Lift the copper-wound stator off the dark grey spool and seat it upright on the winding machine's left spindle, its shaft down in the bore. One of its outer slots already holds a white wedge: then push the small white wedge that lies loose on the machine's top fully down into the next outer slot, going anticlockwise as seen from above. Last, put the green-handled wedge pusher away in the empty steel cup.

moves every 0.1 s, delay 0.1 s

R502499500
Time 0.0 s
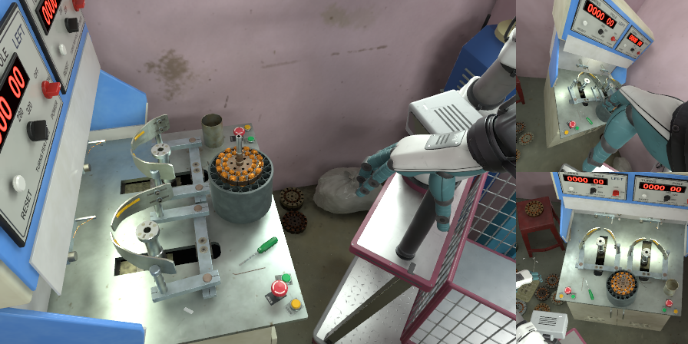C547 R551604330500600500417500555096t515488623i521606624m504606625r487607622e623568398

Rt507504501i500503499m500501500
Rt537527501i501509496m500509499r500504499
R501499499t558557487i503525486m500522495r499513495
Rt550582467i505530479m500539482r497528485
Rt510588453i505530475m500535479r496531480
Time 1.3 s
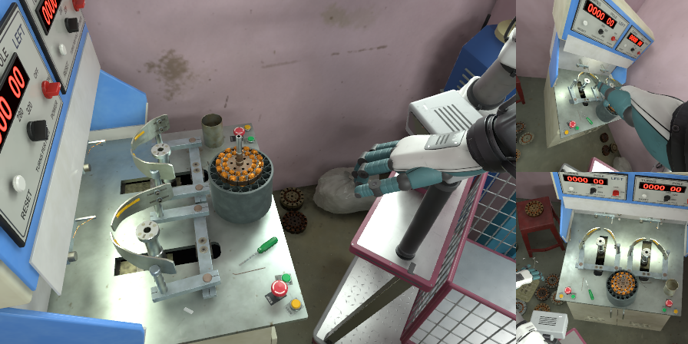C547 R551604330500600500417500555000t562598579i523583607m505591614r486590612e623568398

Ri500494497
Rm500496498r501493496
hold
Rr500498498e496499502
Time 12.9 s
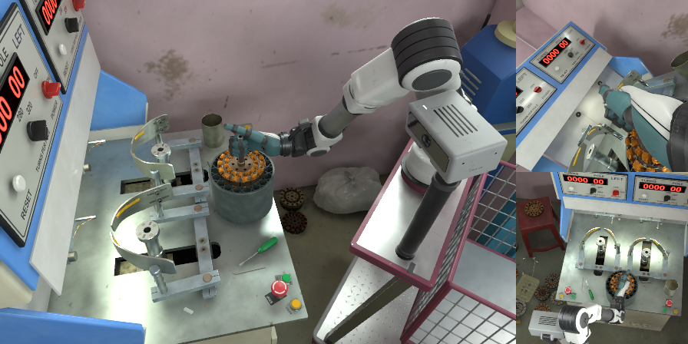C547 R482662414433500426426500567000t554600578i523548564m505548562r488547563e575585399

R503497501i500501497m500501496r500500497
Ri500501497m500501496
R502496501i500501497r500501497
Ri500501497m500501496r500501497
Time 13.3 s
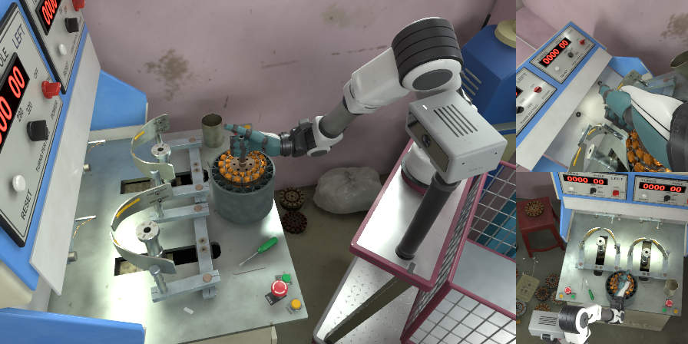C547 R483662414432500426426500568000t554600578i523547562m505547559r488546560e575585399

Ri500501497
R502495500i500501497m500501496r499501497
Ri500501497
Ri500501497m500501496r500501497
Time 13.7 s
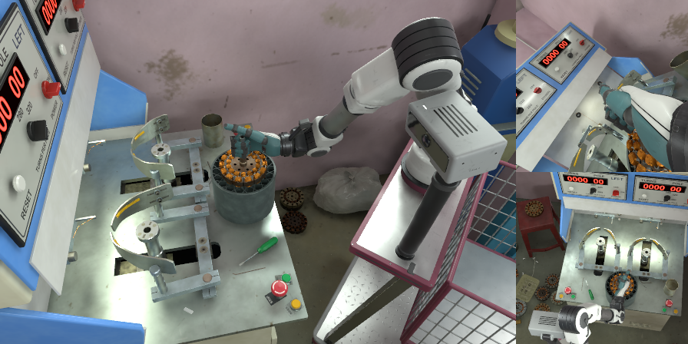C547 R483662414432500426426500568000t554600578i523546560m505546557r488546558e575584399

R501495501i500501497r500501497
R501494501i500501497m500502496r500501497
Rr500501497
Rt502499500m500502497r500501497
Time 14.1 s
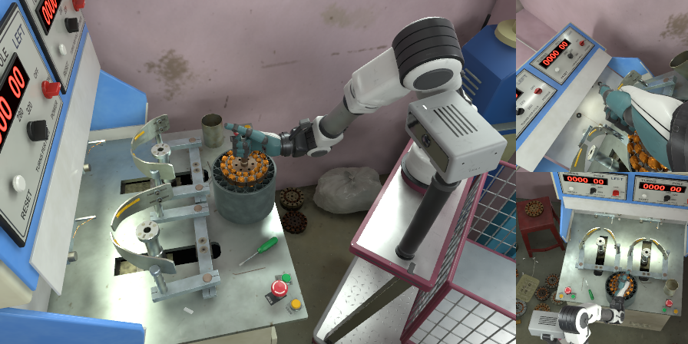C547 R483661414432499427427500568000t554600578i522544557m505545555r487545556e575584399

R501495500t505498501i501502498r500501497
R501494499t507497501r500501497
R501494499t507497501
R501494500t506497501r500501497
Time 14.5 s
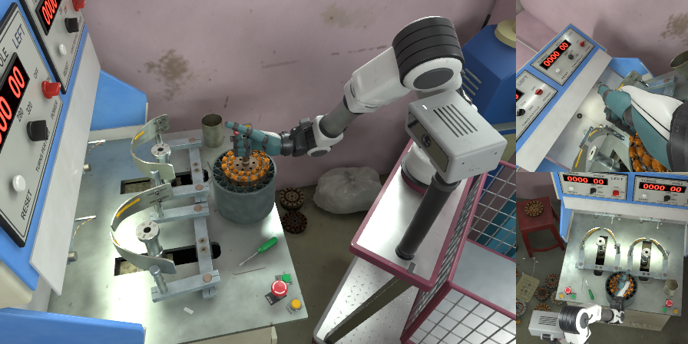C547 R483661414432498427426500568000t560598579i523544556m505545553r488544553e575584400

hold
R501494500
R501494500r500501497
R502493500e508496497
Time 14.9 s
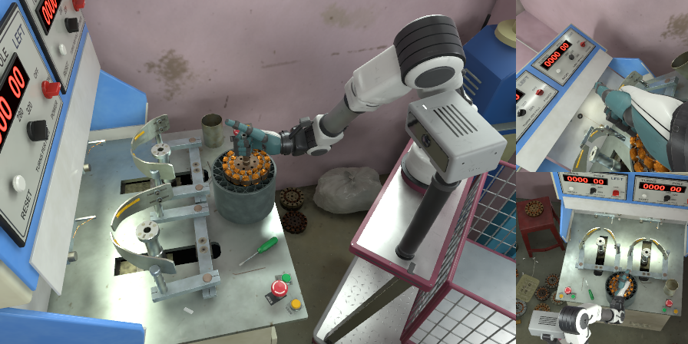C547 R483660414432498426426500568000t564596580i523544556m505544553r488543552e576583400

R502490500
R501489499503500498500r500502497
R501489500503500497500t497501500
R501490500t496502499
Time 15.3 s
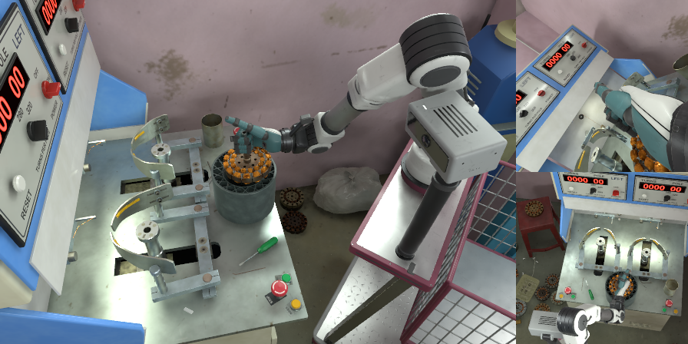C547 R483657414432499426426500568000t564596580i523544555m505544552r488543551e579582400

R501489500503500498500t494503499
R501489499t495503499r500502497e507498496
R501488499t495502499e508499493
R502489499t497501500
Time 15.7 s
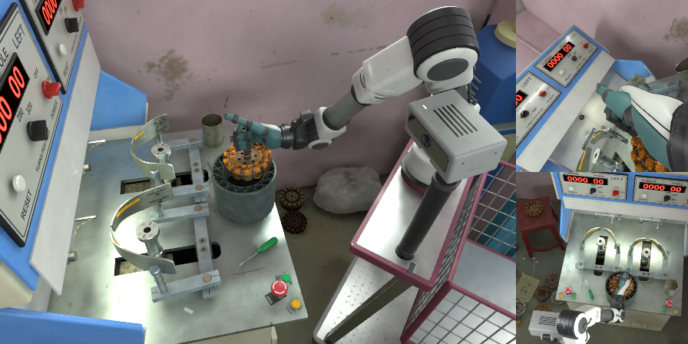C547 R483654414433499426426499567000t559598579i523544555m505544552r488543550e582581398

R502490500t501499500
R501492500t505498501
Rt507497501
hold
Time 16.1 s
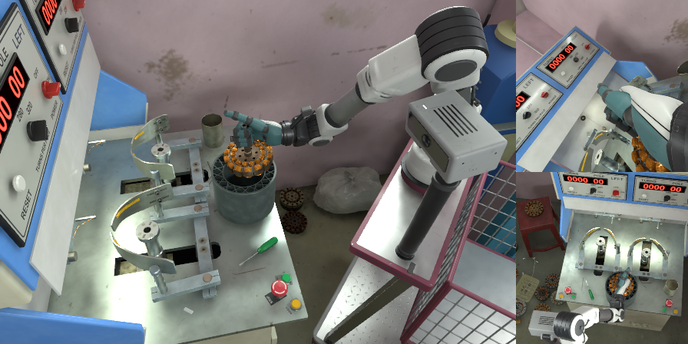C547 R483652414432500426426500568000t560598579i523544555m505544552r488543550e584579399

R502497500
hold
R501496500
R501492500e504499497
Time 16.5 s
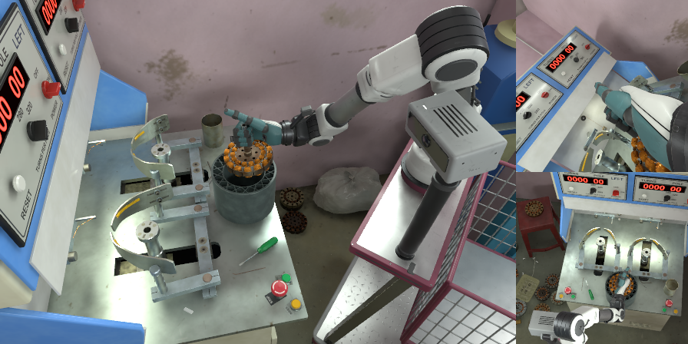C547 R483652414432500426426499568000t564596579i523544555m505544552r488543550e584579399

R501487500e508498495
R501480499503500497500e515493499
R501473499t499501500e521485509
R502469500e524481517
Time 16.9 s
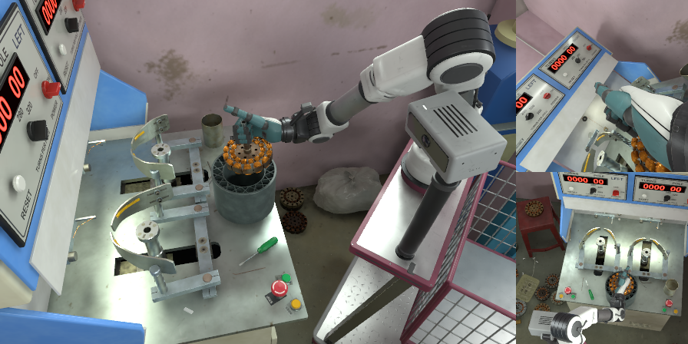C547 R483647414433500426426499567000t564596579i523544555m505544552r488543550e589577397

R502471500e522481520
R502476500t501499500e517486517
R501484499e510491512
Re504495508
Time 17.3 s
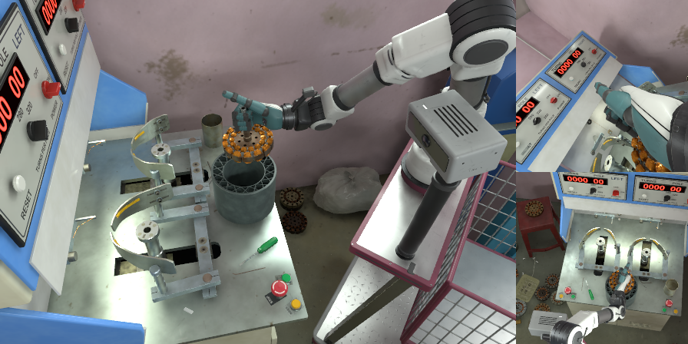C547 R483638414433500426426500567000t564596580i523544555m505544552r488543550e596572403

Rt499501500e501497506
Rt495503499e500498505
Rt494503499e500498504
Rt496502499e500498504
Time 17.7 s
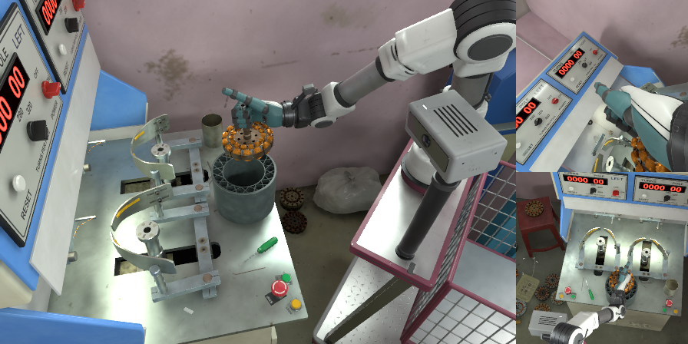C547 R483637414433500426426499567000t562597579i523544555m505544552r488543550e596572403

Rt499500500e500498504
Rt504498501e500498504
R502495499e501498505
R502493498e503496506
R502490497502500498500e506494509
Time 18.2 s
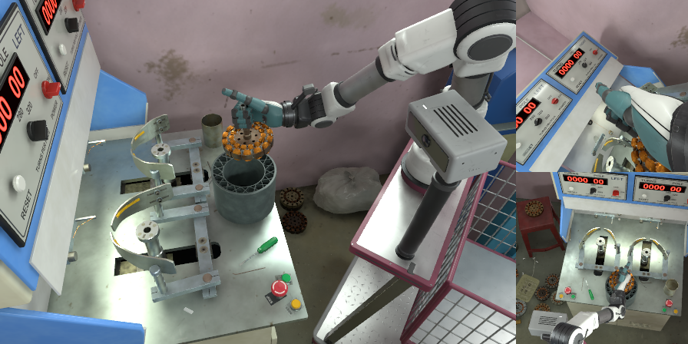C547 R483637414433500426426499567000t564596579i523544555m505544552r488543550e597571403

R503487496e509493511
R503484495e512491513
R504480493503499498500e515489517
R504478492e517488520
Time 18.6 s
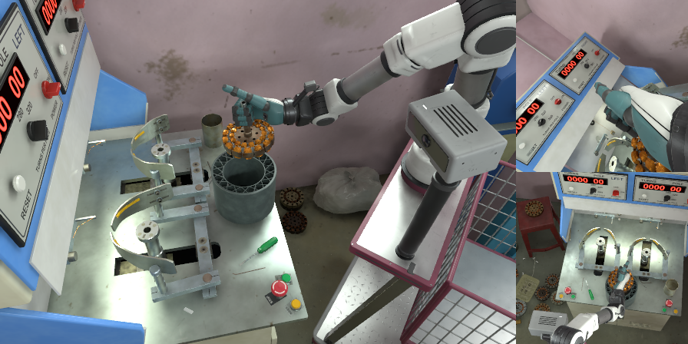C547 R483633412433500426426500567000t564596580i523544555m505544552r488543550e602568407

R505475492502499499500e519488523
R506473492e520487526
R506470491e522487531
R507470491502499498500e523487535
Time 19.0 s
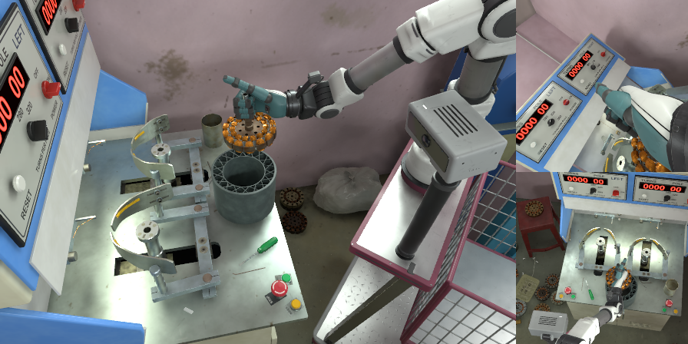C547 R485624409434499425425499566000t564596580i523544555m505544552r488543550e610564415

R508469492502499499500e522488540
R508469493e519490544
R507469494e517492549
R507472494503500499500e512494552
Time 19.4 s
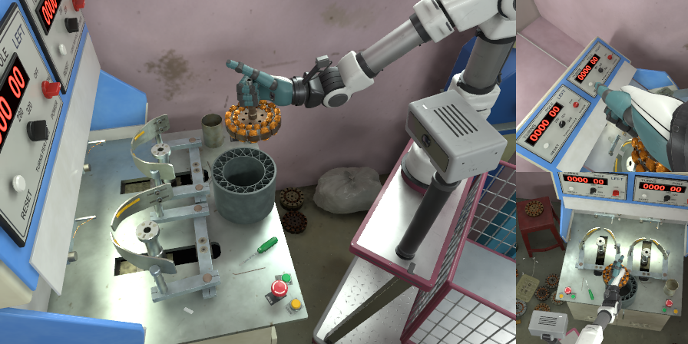C547 R488612406434498425425498566000t564596580i523544555m505544552r488543550e620560430

R506474495e507497555
R506472495502500498500e506500557
R509460496502501499500e511503564
R513452498502500501500r500502497e511507571
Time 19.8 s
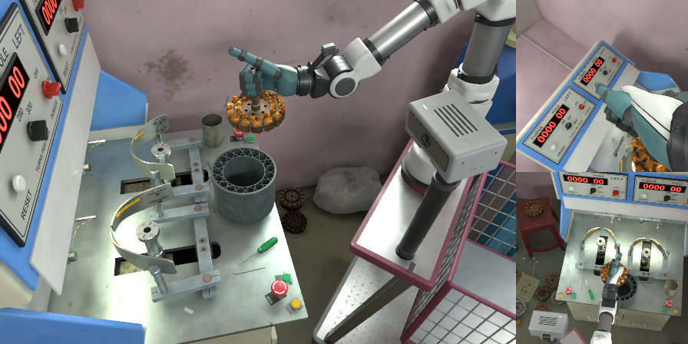C547 R490600405434497425425498567000t564596580i523544555m505544552r488543550e624559451

R511461500502500500500e502511564
R507467502503501500500e494514558
R504469505503502500500e499509534
R501476506502502500500e510499498
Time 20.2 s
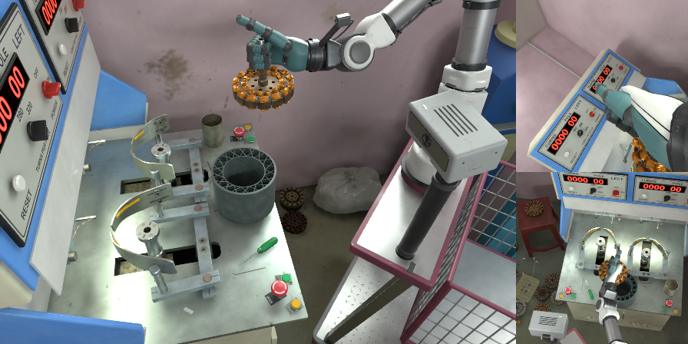C547 R493588406433495426426496567000t564596580i523544555m505544552r488543549e624564475

R500484505502502500500e517491472
R498492503e515490464
R495494504503502499500e509492467
R491495507502502500500e499496481
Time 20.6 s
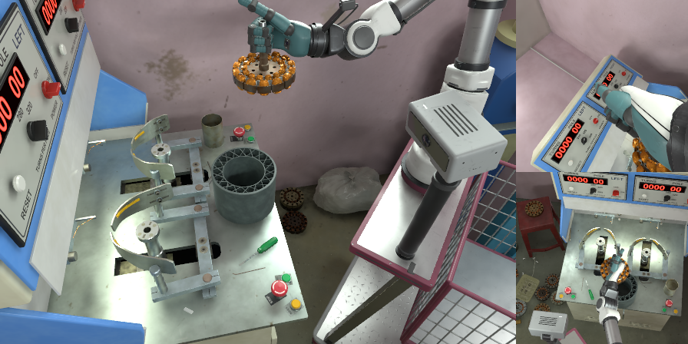C547 R492583409431494428428495569000t564596580i523544555m505544552r488543549e630561464

R490497507502502500500e490500497
R490500504502502500500r499502497e485502508
R491503502e483503510
R491504501502501499500e483503509
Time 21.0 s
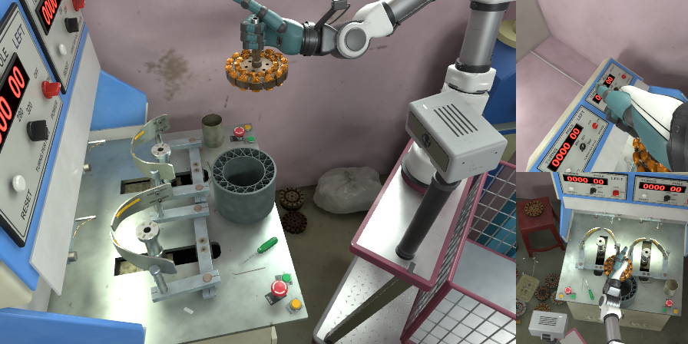C547 R488583411429492430430494571000t564596580i523544555m505544552r488542548e625562465

R491505500e482504510
R492506499502500499500e481505510
R492508498502500499500e480505510
R491509498e479506511
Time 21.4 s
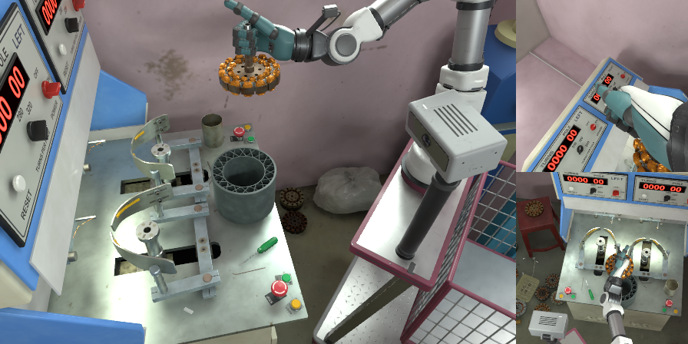C547 R484587411429491430430493572000t564596580i523544555m505544552r487542548e617564471

R491509497502500499500e478507511
R491510496e476508511
R491511495e475510511
R490512494502500499500e474511511
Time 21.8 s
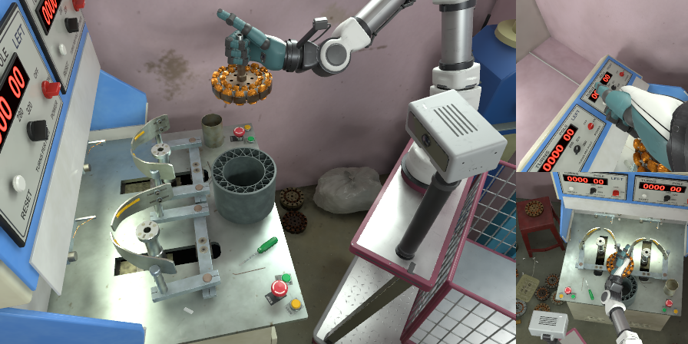C547 R480592410429490430431493572000t564596580i523544555m505544552r487542548e606568478

R491513494e474512510
R491514493503499499500e474512509
R492513492e476512508
R493513492502499499500t499501500e477512506
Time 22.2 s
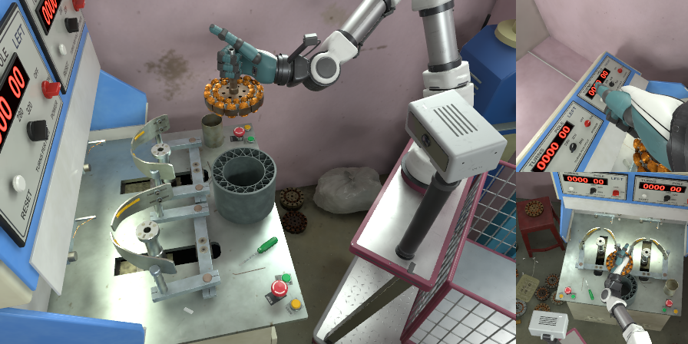C547 R476599408429489430430492571000t564596580i523544555m505544551r487542548e595575484

R494512492t497501500e479511504
R495509493502499499500e483509502
R496507495t499500500e488507501
R498504496e492504499
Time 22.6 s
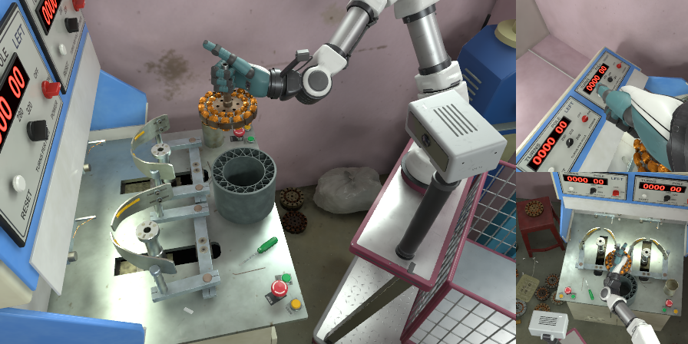C547 R473605406430488429430491571000t561597579i523544555m505544551r487542548e586580487

R499502496e495501498
Rt497502499e498499497
Rt495502499e501497496
Rt495502499e503496496
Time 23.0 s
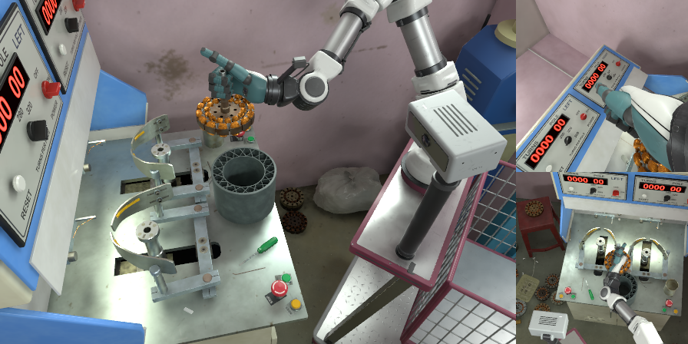C547 R472607405430488429430491571000t561597579i523544555m505544551r487542548e584582488

R501497499e503496496
Rt498501500e502496496
Re503496496
Re503496496
Re503496496
Rt501499500e503496496
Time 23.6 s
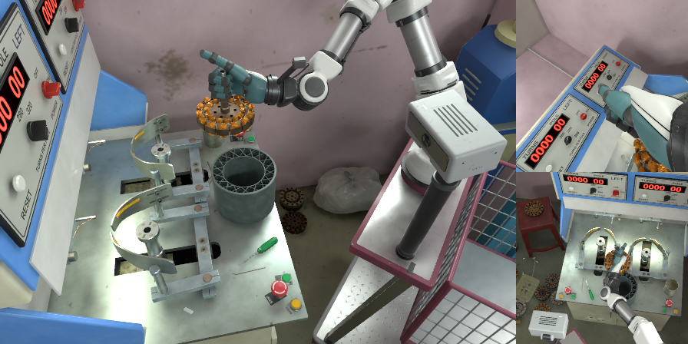C547 R472607405430488429430491571000t557599579i523544555m505544551r487542548e584582488

R499498497t504498501e500497495
R496500494t506498501e495500494
R490504489t503499500e485504491
R482509483502499499500t499501500e475509487
R476513477e467514484
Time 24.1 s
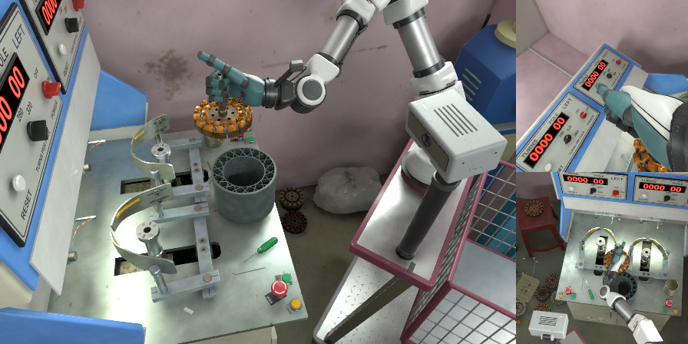C547 R468610401431488429430491570000t561597579i523544556m505544551r487542548e577585486

R472516473e461519481
R471517471t500499500e461521479
R471517472t503498500e464521477
R472516472t504498500e466522476
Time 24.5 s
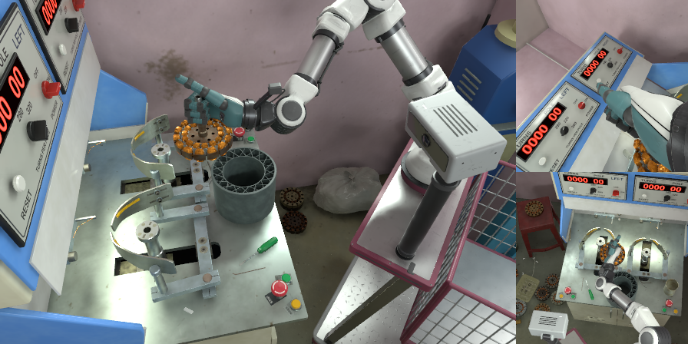C547 R457617391431488429429491570000t560598579i523544556m505544551r487542548e560595479

R471517472t502499500e468523475
R471518473t497502500e470524474
R472517473502500499500t494503499e472524473
R473517473e474524472
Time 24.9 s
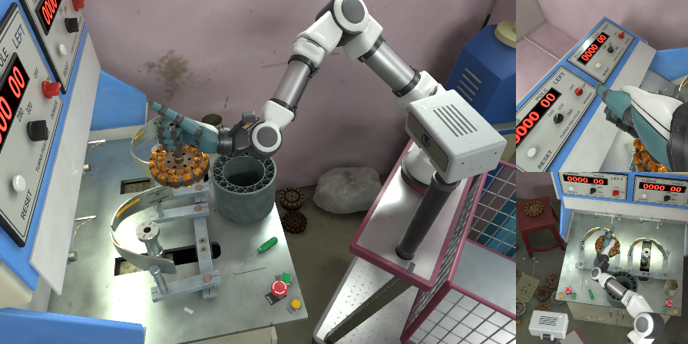C547 R443627378431488429429491570000t561598579i523544555m505544551r487542548e547606469

R472518473e476525471
R472519474t497501500e478526471
R473520475503500499500e480527470
R477521478e483526473
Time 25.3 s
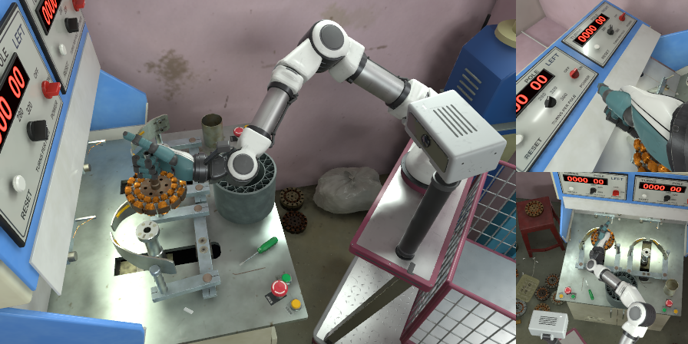C547 R432635368431487429429491570000t557599579i523544555m505544551r487542548e536619458

R482523482e486524477
R490519489t501500500e491517485
R497513496t504498500e495510492
R501504500t506497501e499503497
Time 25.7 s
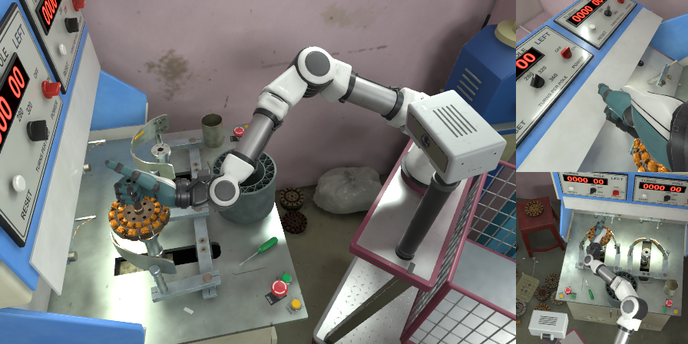C547 R425646362431487429429490570000t557599579i523544556m505544551r487542548e532628452

R502499502t506497501e500498499
Rt502499500e501496498
Rt497502499e501496498
Rt494503499e501496498
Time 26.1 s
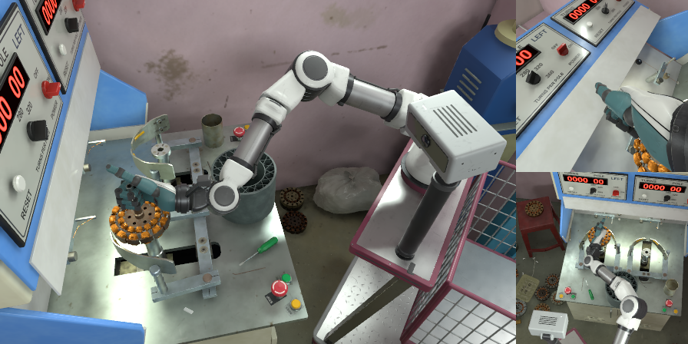C547 R425647362431487429429490570000t562597579i523544555m505544551r487542548e531628452

R501496500t494502499e501497498
Re501497498
Rt498501500e501496498
Rt499501500e501496498
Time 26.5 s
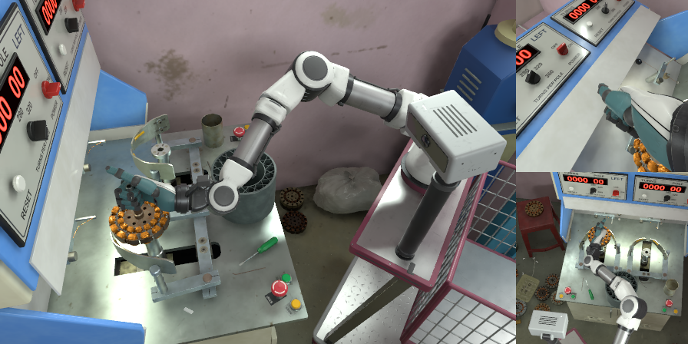C547 R425647362431487429429490570000t556599578i523544556m505544551r487542548e531629452

R502497501t498501500e501496498
R502498501e501497499
R502499501503500498500t500499500e501497499
R502500501503500497500t502499500e501497499
R502501501e501498499
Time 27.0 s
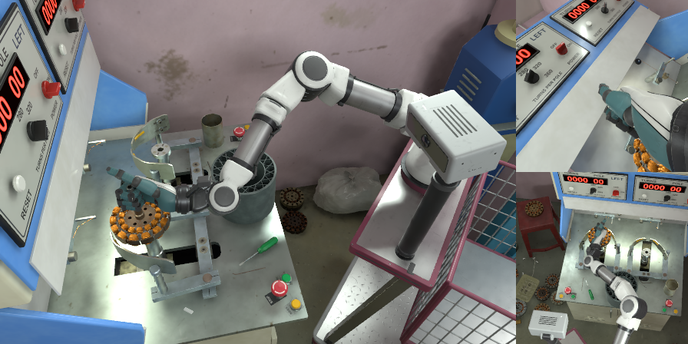C547 R425649362431489429429490570000t556599578i523544556m505544551r487542548e531629452

R502501501t501500500e500498499
R502501500t499501500e500499498
R502501500t498501500e500499498
R502501500e500499498
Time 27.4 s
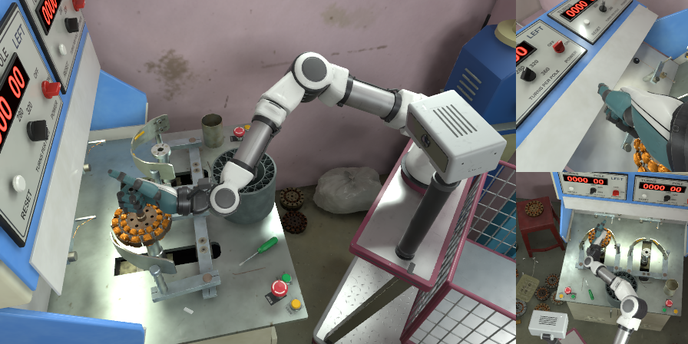C547 R425652362431489429429490570000t556600578i523544555m505544551r487542548e531630452

R501500501e500499498
R501501501e500499498
R501503500t501500500e500501498
R501496500t503499501
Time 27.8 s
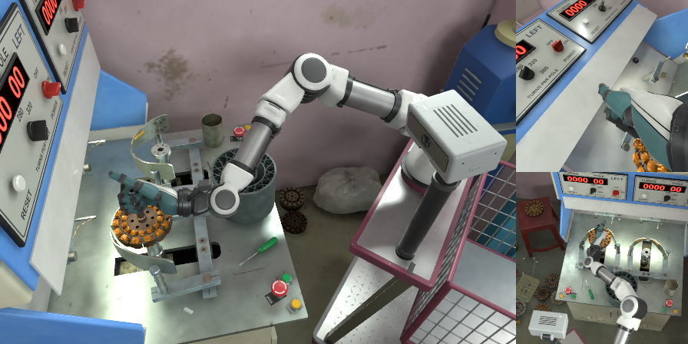C547 R425652362431490429429490570000t556599578i523544556m505544551r487542548e531630452

Rt506497501
Rt507497501
R502496500
Rt501500500
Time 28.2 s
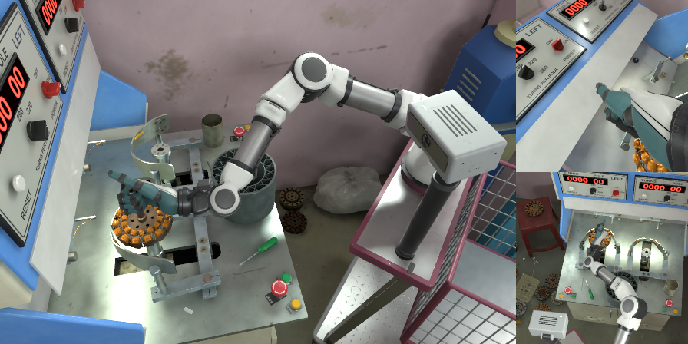C547 R425652362431490428429490570000t563597579i523544556m505544551r487542548e531630452

Rt497501500
hold
R502497500
R502499500
R501501500
R501503500
R501505500
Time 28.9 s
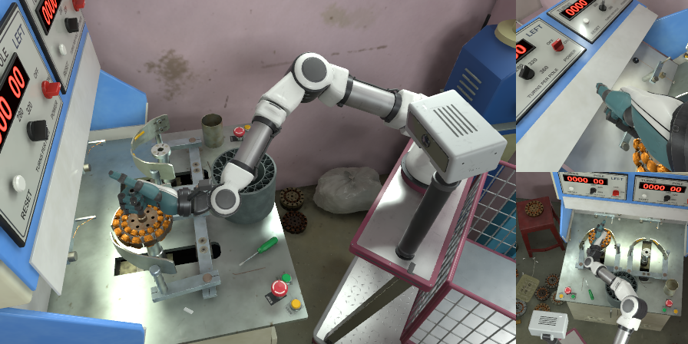C547 R425652362431490428429490570000t561597579i523544556m505544551r487542548e531630452

R501496500502500499500
R501496500501500499500t502499500
Rt504498500
Rt501500500
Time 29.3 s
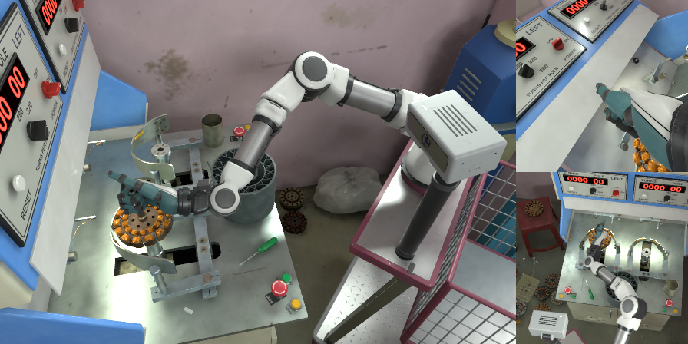C547 R425652362431491428429490570000t563596579i523544556m505544551r487542548e531629452

Rt497502499
Rt494503499
R502494499501500499500
R501496499501500499500t496502499
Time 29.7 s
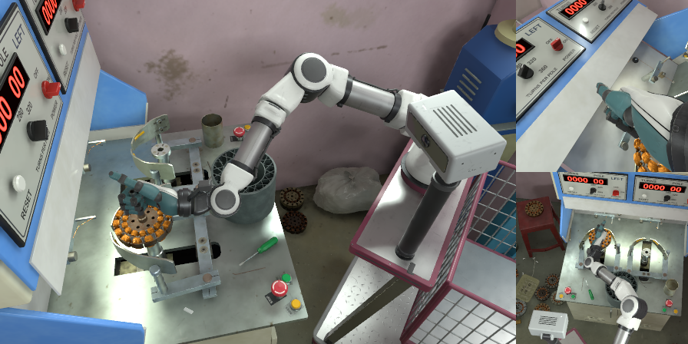C547 R425653362431490428429490570000t559598579i523544555m505544551r487542548e531630452

R501498499
R501500499t498501500
R501500499
R501500499
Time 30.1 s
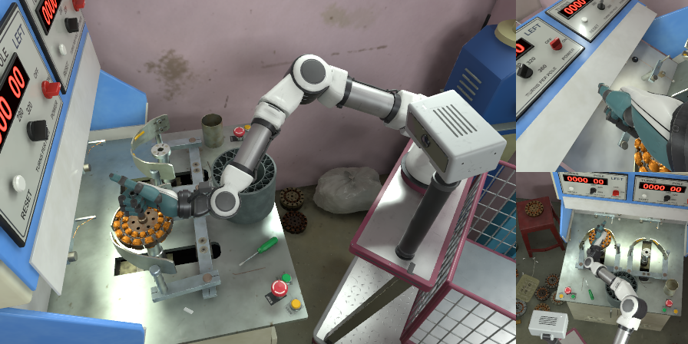C547 R425654362431489428429490570000t556600578i523544556m505544551r487542548e530631452

R501501500
R501501500
R501502500t503499500
R501501499t505497501
